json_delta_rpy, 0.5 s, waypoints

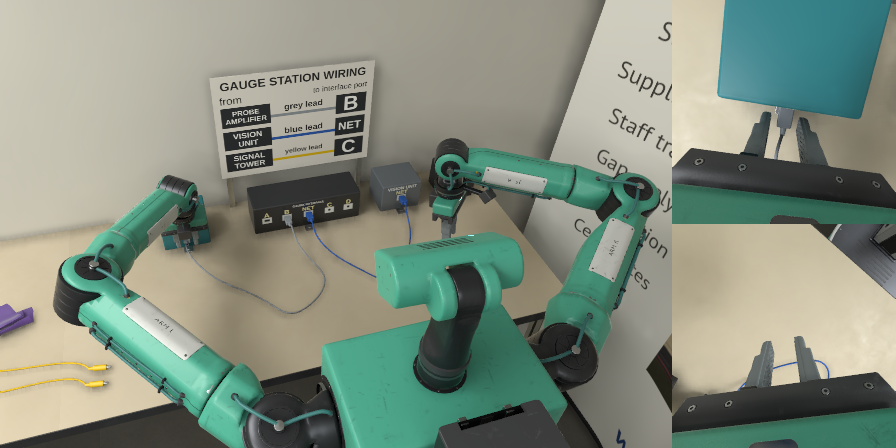R 498 -259 1013, -10 -10 -99, -72 69 0, 26. L 745 345 908, 27 0 -96, 0 -100 0, 32. Base. Camera -353 315 1927, 70 -24 -67, -29 -96 3

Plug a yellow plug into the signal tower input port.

{"right": {"position": {"x": -0.5, "y": 0.2, "z": -0.4}, "rotation": {"roll": 0.0, "pitch": 0.2, "yaw": -0.1}}, "left": {"position": {"x": -54.5, "y": 27.1, "z": 40.0}, "rotation": {"roll": -0.9, "pitch": 1.0, "yaw": 9.1}}, "base": {"forward": -0.3, "left": 0.2, "turn_left": 0.0}}
